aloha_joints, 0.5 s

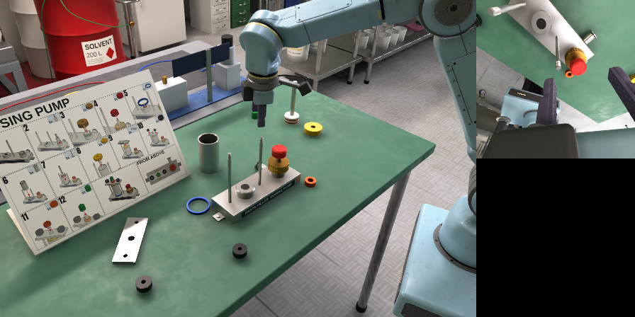R joints -1 25 15 87 -30 81 -43, 568 104 224, 0 0 -100, 61 -80 0, 59. Torso joints 515. Base. Camera 241 816 693, 38 -71 -59, -88 -48 0
[-0.024, 0.436, 0.259, 1.525, -0.523, 1.413, -0.750, 0.83, 0.515, 0.000, 0.000, 0.000]

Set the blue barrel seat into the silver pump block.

[-0.266, 0.749, 0.191, 1.051, -0.618, 1.630, -0.457, 0.96, 0.515, 0.000, 0.000, 0.000]
